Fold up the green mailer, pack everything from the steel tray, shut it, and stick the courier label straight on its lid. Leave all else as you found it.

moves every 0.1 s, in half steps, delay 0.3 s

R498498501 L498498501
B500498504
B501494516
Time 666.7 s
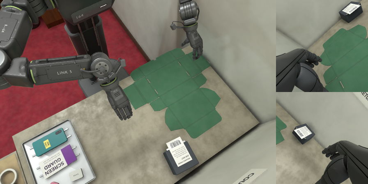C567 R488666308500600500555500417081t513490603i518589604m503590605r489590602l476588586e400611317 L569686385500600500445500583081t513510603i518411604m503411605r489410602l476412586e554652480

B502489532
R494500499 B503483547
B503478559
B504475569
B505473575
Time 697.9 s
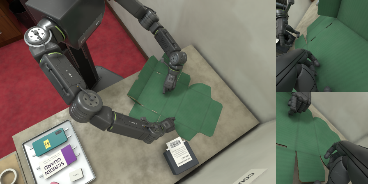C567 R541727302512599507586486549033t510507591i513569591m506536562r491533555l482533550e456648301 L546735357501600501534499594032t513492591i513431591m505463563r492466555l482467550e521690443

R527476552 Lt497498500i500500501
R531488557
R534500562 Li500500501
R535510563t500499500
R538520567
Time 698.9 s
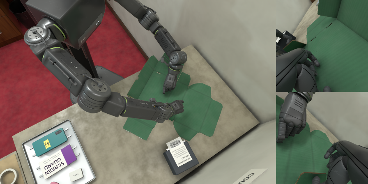C567 R553722324512599507586486549030t514510591i513569591m506536562r491533555l482533550e467644310 L546735358500600500534500594031t513491591i513430591m505463563r492466555l482467550e521690443

hold
R500504500
R493474483
R482450464
R471442445
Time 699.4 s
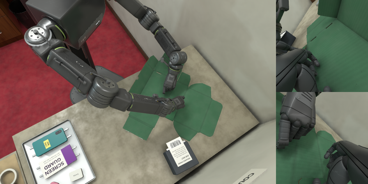C567 R556730330512599507586486549032t513509591i513569591m506536562r491533555l482533550e470650315 L546735358500600500534500594031t513491591i513430591m505463563r492466555l482467550e521690443

R464444435t500498501i500503503
R465426444502498499500t500493508i500508510
R464402457502496499500t500490512i500513513
R449388463502490496500t498485510i500515508
R433398462504486495500t501488505i500510502e417440446
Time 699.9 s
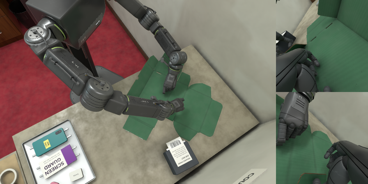C567 R551720322512599507586486549034t513508592i513571593m506536562r491533555l482533550e464640307 L546735358500600500534500594031t513491591i513430591m505463563r492466555l482467550e521690443

R444432469t501492501e433468457
R467466482t501497500 Li499500500
hold
Rt499499500
hold
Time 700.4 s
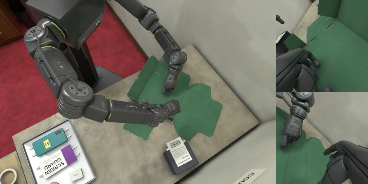C567 R540701314515598509582482554059t513491603i513588604m506536562r491533555l482533550e450629298 L546735357501600500534500594031t513491591i513431591m505463563r492466555l482467550e521690443

hold
hold
R502502499
R502502496 Lt497500501
hold
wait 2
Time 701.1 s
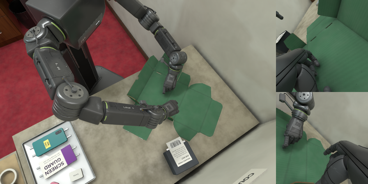C567 R540700314515598509582482554061t512489603i513589604m506536562r491533555l482533550e450629298 L546735358501600500534499594031t513491591i513430591m505463563r492466555l482467550e521690443

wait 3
Lt497501501
hold
R506500505502500496500
R522494517504498488500
R540486533506500474500e504522499
R561474545507502461500e507534500
R575464550507510451500e507542500
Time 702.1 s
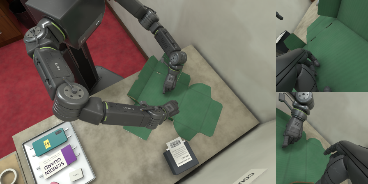C567 R541700314517598510582480554061t512489603i513589604m506536562r491533555l482533550e450630298 L546735357501600500534499594032t513491591i513431591m505463563r492466555l482467550e521690443

R581458545505518445500e507556500 Lt497500501
R580458534502530447500e502566499 Li500499501
R571464513498540455500e499574498
R550480494493548473500e498568501
R525502480489550495500e490590503
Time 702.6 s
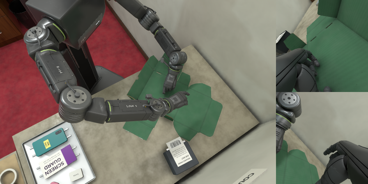C567 R557692323549587511574452547061t512489603i513589603m506536562r491533555l482533550e452638298 L546735357501600500534499594032t513491591i513431591m505463563r492466555l482467550e521690443

R494530477487542519500e482594503 Li499499501
R461556486487526544500e476598505
R432568501491504556500e473590507
R412564521495482562500e471578508
R398554536501460560500e468574510
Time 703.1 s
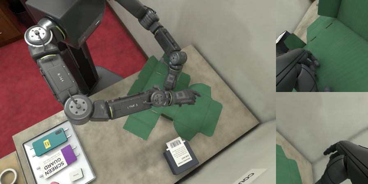C567 R561694320550586488585454526061t512489603i513589603m506536562r491533555l482533550e449655298 L546735357501600500534500594031t513491591i513431591m505463563r492466555l482467550e521690443

R393538547507444551500e468566510
R396520547511436539500e470556509
R406506544514436527500e473548510
R422496536514442517500e479536508
R440494526513452511500e483528507
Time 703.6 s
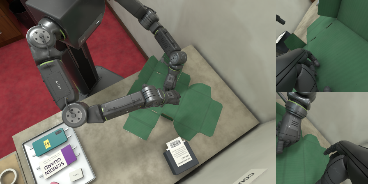C567 R540704327515599496586489549061t512489603i513589603m506536562r491533555l482533550e442671300 L546735357500600500534500594031t513491591i513431591m505463563r492466555l482467550e521690443

R460494516508468504500e491516504
R480496509504482502500
hold
hold
hold
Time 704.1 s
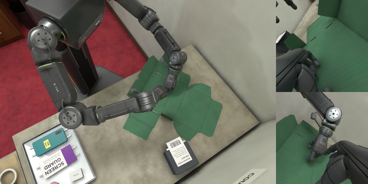C567 R527703333508599507568490573061t512489603i513589603m506536562r491533555l482533550e438676301 L546735357500600500534500594031t513491591i513431591m505463563r492466555l482467550e521690443

hold
Li500498500
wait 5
L498510501i499499501
L498472504498500501500
L497428510498496501500e523478525
L492390523496490501500t499500501i500501500e537458552
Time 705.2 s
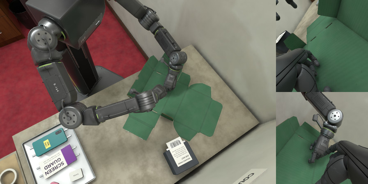C567 R527703333507599507567490574061t512489603i513589603m506536562r491533555l482533550e439676301 L546735358501600500534499594032t513491591i513430591m505463563r492466555l482467550e521690443

R497502507 L485378545494482502500t501500499e541452574
R507526527 L479400571490474503500t502500499e523468604
R521556547 L477426595488464504500
R531584557498498504500 L477446609485458503500
R528598554495494506500 L475458616485456503500
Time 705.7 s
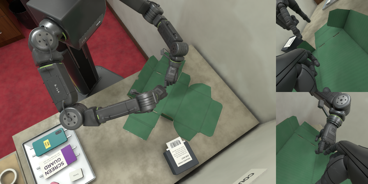C567 R527704334507599507567490574061t512489603i513589603m506536562r491533555l482533550e439676301 L544716363501600498526502597032t511491591i513430592m505463563r492466555l482467550e527683455

R519606540490490510500 L461472618485458503500
R511606529487488509500 L445490615490460503500
R504588517 L425516605494466502500
R503566508492496503500 L416538592497472502500
R498546501 L424568566500478503500
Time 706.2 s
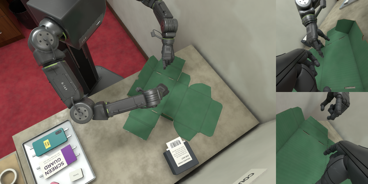C567 R533724343501600504564496577061t512489603i513589603m506536562r491533555l482533550e446683310 L538708386502599487496513599032t512491591i513430592m505463563r492466555l482467550e521681486

R497536500 L444588542501482502500
R496526498 L480596509501486502500
L509586489
Rt502502501 L520558481500496500500
Ri502500501 L515530487
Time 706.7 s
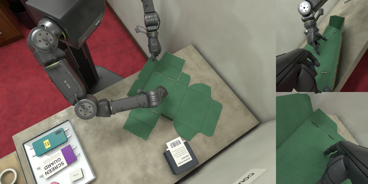C567 R533733345501600500562499578062t511488603i512589603m506536562r491533555l482533550e448686313 L524721400503599486479514597032t512491591i513430592m505463563r492466555l482467550e509681502

hold
Rt502503501
Ri501499500
Rt502504501
hold
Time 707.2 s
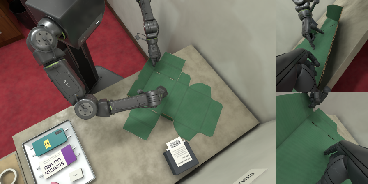C567 R533733344501600500562499578063t512488603i513589604m506536562r491533555l482533550e448686313 L527729398503599486477514596032t512491591i513430592m505463563r492466555l482467550e508685499

Rt502505502i502498501
Ri502496501 L505502497
Ri501495502
Rt501506502i501493502
Ri501492503
Ri501490503 L502500499
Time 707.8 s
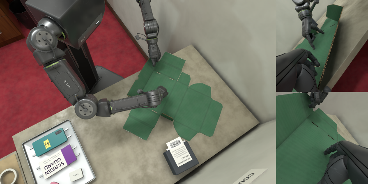C567 R533733344501600500562499578063t513488603i513590603m506536562r491533555l482533550e448686313 L527729397503599486477514596032t512491591i513430592m505463563r492466555l482467550e508685499

Rt501507502i501489503
Ri501488503
Ri501487503
Rt502509503
hold
Rt502510503
Rt502510503
L503498498
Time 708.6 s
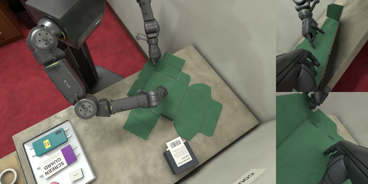C567 R534733345501600501562498578063t513487602i513588604m506536562r491533555l482533550e448686313 L528729397503599486477514596032t512491591i513430592m505463563r492466555l482467550e508685499

Rt502511503 L521482488500506500500
L541464475500514500500
Ri502487503 L546456465500522500500
Rt502512503 L536462457500528500500
L522470455500530500500
Rt502513504 L514472454500530500500t500499499
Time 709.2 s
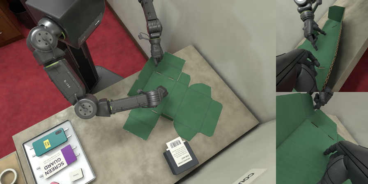C567 R534733345501600501562499578063t513487602i513589604m506536562r491533555l482533550e448686313 L532725394503599486483514598032t513491591i513430592m505463563r492466555l482467550e512683495

L505478452500530500500
Rt502514504 L496482446500530500500
L489488444500530500500
L484488443500530500500
L468496437500532500500
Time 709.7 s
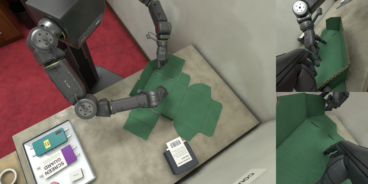C567 R534733345501600501563499578062t513488603i513589604m506536562r491533555l482533550e448686313 L535719385499599486505514599032t513491591i513430592m505463563r492466555l482467550e519684485

Rt501514504 L450504433500536500500
Ri501486503 L433518440500538500500
L426526455500536500500
L430534474500530500500
Rt501514504 L439536487500524500500
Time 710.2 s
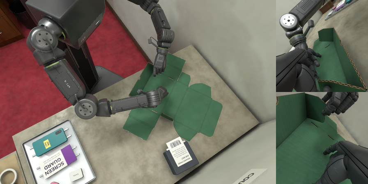C567 R534733344501600501563499578062t513489603i513589604m506536562r491533555l482533550e448686313 L527719372496599486529514595031t513491591i513430592m505463563r492466555l482467550e523687471

Rt501515504 L459528495
L482514498
L515486504500496500500
L543460511500486500500
L559446527500474500500
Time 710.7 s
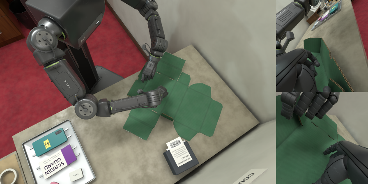C567 R534733344501600501563499578061t513489603i513589603m506536562r491533555l482533550e448686313 L516725369494599487544514589031t512490591i513430592m505463563r492466555l482467550e521690467

L560444543501466502500
Rt501515503i500486503 L552452556500460500500
L543458560500458500500
Rt501516503 L550466543500456500500
L564472518500456500500
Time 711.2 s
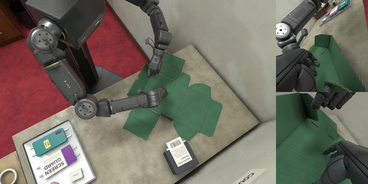C567 R534733344501600500563499578061t513489603i513589603m506536562r491533555l482533550e448686313 L526715375496599486527514595031t512490591i513430592m505463563r492466555l482467550e523685474

L584478504500456500500
L595482509500460500500
Rt502517504 L598496538500472500500
L596510566500488500500
L593522589
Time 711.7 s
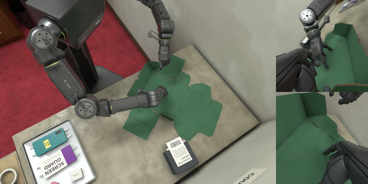C567 R533733344501600500562499578062t512489603i513589603m506536562r491533555l482533550e448685313 L540709381501599486496514599031t513490591i513430592m505463563r492466555l482467550e523682481

L590528596502504499500
Rt502517504 L581538590502504499500
L571550579502506499500
Rt502518504i501486504 L553564558
L536574541
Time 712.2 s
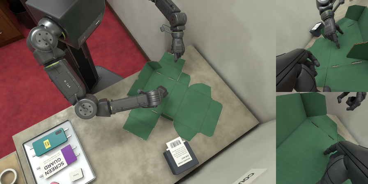C567 R533733345501600500562499578062t513489603i513589603m506536562r491533555l482533550e448685313 L559713398501599486492514599031t513490591i513430592m505463563r492466555l482467550e521677490

L519580523
Ri501486503 L509580513
L503560505
hold
Rt502518504
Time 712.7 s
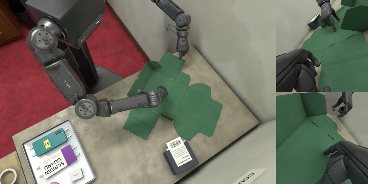C567 R533733344501600500562499578061t513489603i513589604m506536562r491533555l482533550e448685313 L567728407501599486494514599031t513490591i513430592m505463563r492466555l482467550e519680490

L502502499
hold
hold
hold
hold
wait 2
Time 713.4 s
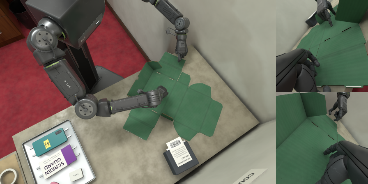C567 R534733344501600500562499578061t513489603i513589603m506536562r491533555l482533550e448685313 L568732407501599486494514599031t513490591i513430592m505463563r492466555l482467550e518682489

hold
L501514494
L499526491
Rt502518504 L497526485
L494514485
L495494486
L497486492t501501500
L502486503
L509492513
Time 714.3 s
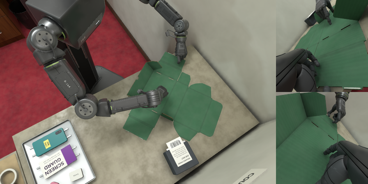C567 R533733345501600500562499578061t513489603i513589603m506536562r491533555l482533550e448685313 L567735406501599486494514599031t512491591i513430592m505463563r492466555l482467550e518683488

L508506511
L503518505
L496518491
L491510480
L491498480
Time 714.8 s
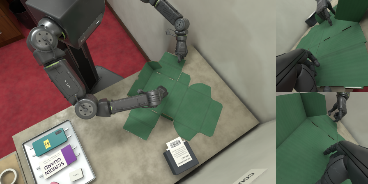C567 R534733344501600500562499578061t513489603i513589603m506536562r491533555l482533550e448685313 L568734407501599486494514599032t513491591i513430592m505463563r492466555l482467550e518683488

L492490486
L496478491
L495468489t502499500
L494458485t502498500
L491454480
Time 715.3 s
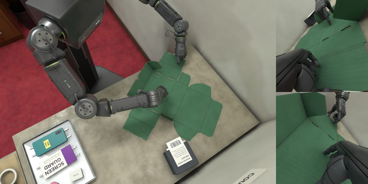C567 R534733345501600500562499578061t513489603i513589603m506536562r491533555l482533550e448686313 L567734405501599486494514599033t511492591i513430592m505463563r492466555l482467550e518683488

L485452472498504501500t503497499
L480454465498508501500
L475458459500516500500
L471464452501522502500t504497499
L472478444t505497499
